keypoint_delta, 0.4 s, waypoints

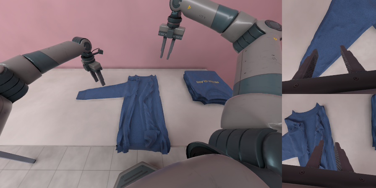R 155 271 603, -6 100 7, 92 8 -38, 32. L -302 435 542, 3 100 6, 82 1 -57, 65. Base. Head -24 46. Camera 1344, 0 72 69, 100 0 0

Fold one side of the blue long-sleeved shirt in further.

R500500500 L395530485467500463530501518 B500500500
